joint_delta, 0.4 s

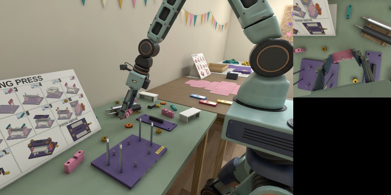R joints -6 28 7 125 1 8 -10, 498 119 907, 32 13 -94, 36 -93 -1, 75. Torso joints 386. Base. Camera 43 638 1203, 53 -79 -33, -83 -56 3

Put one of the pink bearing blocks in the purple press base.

R346486360444522663671491 B500500500
